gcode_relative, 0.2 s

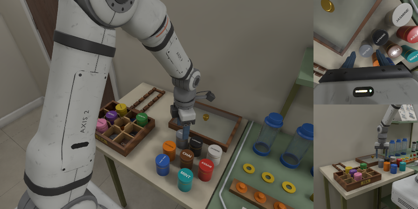R 504 -12 88, -1 0 -100, -67 -74 0, 62. Base. Camera 53 -271 627, 60 50 -63, 61 -79 -5

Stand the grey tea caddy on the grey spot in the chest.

G91 G1 X-1.1 Y0.1 Z-11.8
